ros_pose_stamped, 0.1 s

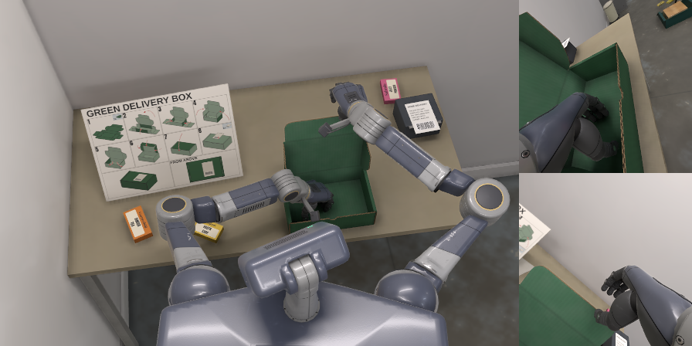R 662 -93 1125, 35 9 -93, 88 29 36, 36, tips 15 22 124, 21 73 125, 4 72 125, -12 73 121, -27 75 109. L 516 -39 820, -6 8 -100, -59 80 10, 52, tips 15 -13 124, 21 -79 125, 4 -82 125, -13 -81 122, -27 -83 109. Base. Camera -439 0 2539, 53 6 -84, 5 -100 -5
right_pose: {position: {x: 0.6617, y: -0.0933, z: 1.1249}, orientation: {x: 0.578, y: 0.795, z: 0.141, w: 0.120}}
right_gripper: {position: 0.0357}
right_thumb: {thumb_x: 0.0149, thumb_y: 0.0218, thumb_z: 0.1241}
right_index: {index_x: 0.0211, index_y: 0.0725, index_z: 0.1250}
right_middle: {middle_x: 0.0040, middle_y: 0.0724, middle_z: 0.1251}
right_ring: {ring_x: -0.0120, ring_y: 0.0734, ring_z: 0.1213}
right_little: {little_x: -0.0274, little_y: 0.0746, little_z: 0.1094}
left_pose: {position: {x: 0.5158, y: -0.0395, z: 0.8201}, orientation: {x: 0.309, y: -0.950, z: -0.047, w: 0.015}}
left_gripper: {position: 0.0519}
left_thumb: {thumb_x: 0.0152, thumb_y: -0.0134, thumb_z: 0.1242}
left_index: {index_x: 0.0209, index_y: -0.0785, index_z: 0.1249}
left_middle: {middle_x: 0.0039, middle_y: -0.0820, middle_z: 0.1247}
left_ring: {ring_x: -0.0126, ring_y: -0.0810, ring_z: 0.1219}
left_little: {little_x: -0.0270, little_y: -0.0833, little_z: 0.1095}
base: {forward: 0.0000, left: 0.0000, turn_left: 0.000}

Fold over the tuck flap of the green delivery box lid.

right_pose: {position: {x: 0.6606, y: -0.0931, z: 1.1192}, orientation: {x: 0.578, y: 0.795, z: 0.141, w: 0.120}}
right_gripper: {position: 0.0299}
right_thumb: {thumb_x: 0.0149, thumb_y: 0.0253, thumb_z: 0.1241}
right_index: {index_x: 0.0211, index_y: 0.0695, index_z: 0.1250}
right_middle: {middle_x: 0.0040, middle_y: 0.0684, middle_z: 0.1251}
right_ring: {ring_x: -0.0120, ring_y: 0.0699, ring_z: 0.1213}
right_little: {little_x: -0.0274, little_y: 0.0716, little_z: 0.1094}
left_pose: {position: {x: 0.5121, y: -0.0337, z: 0.8097}, orientation: {x: 0.309, y: -0.948, z: -0.066, w: 0.022}}
left_gripper: {position: 0.0486}
left_thumb: {thumb_x: 0.0153, thumb_y: -0.0137, thumb_z: 0.1242}
left_index: {index_x: 0.0209, index_y: -0.0760, index_z: 0.1259}
left_middle: {middle_x: 0.0041, middle_y: -0.0788, middle_z: 0.1258}
left_ring: {ring_x: -0.0126, ring_y: -0.0808, ring_z: 0.1219}
left_little: {little_x: -0.0273, little_y: -0.0836, little_z: 0.1096}
